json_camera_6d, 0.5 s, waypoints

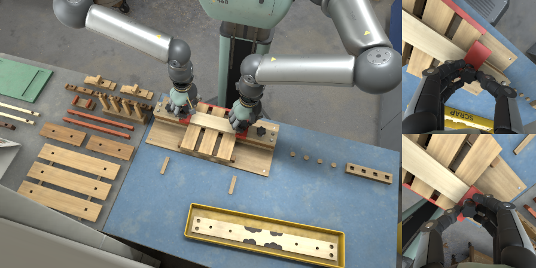R -54 -91 1116, 3 44 90, -90 41 -17, 28, tips 0 -23 145, 23 15 146, 0 22 147, -23 14 146. L 153 -37 1083, 3 45 89, 98 -21 8, 28, tips 0 22 145, 23 -16 145, 0 -24 147, -23 -16 146. Base. Camera 1064, -3 -44 -90
{"right": {"position": [-0.054, -0.091, 1.116], "rotation": [0.438, 0.803, -0.405, -0.898, 0.406, -0.167], "gripper": 0.028, "thumb": [0.000, -0.023, 0.145], "index": [0.023, 0.015, 0.146], "middle": [0.000, 0.022, 0.147], "ring": [-0.023, 0.014, 0.146]}, "left": {"position": [0.153, -0.037, 1.083], "rotation": [-0.220, -0.867, 0.447, 0.975, -0.208, 0.075], "gripper": 0.028, "thumb": [0.000, 0.022, 0.145], "index": [0.023, -0.016, 0.145], "middle": [0.000, -0.024, 0.147], "ring": [-0.023, -0.016, 0.146]}, "base": [0.000, 0.000, 0.000]}

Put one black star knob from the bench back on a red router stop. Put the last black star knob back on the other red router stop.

{"right": {"position": [-0.055, -0.090, 1.118], "rotation": [-0.654, 0.691, -0.307, -0.756, -0.579, 0.306], "gripper": 0.013, "thumb": [0.000, -0.016, 0.143], "index": [0.023, 0.016, 0.146], "middle": [0.000, 0.013, 0.144], "ring": [-0.023, 0.014, 0.146]}, "left": {"position": [0.152, -0.037, 1.084], "rotation": [0.821, -0.520, 0.235, 0.570, 0.724, -0.389], "gripper": 0.014, "thumb": [0.000, 0.014, 0.143], "index": [0.023, -0.014, 0.145], "middle": [0.000, -0.012, 0.144], "ring": [-0.023, -0.015, 0.146]}, "base": [0.000, 0.000, 0.000]}
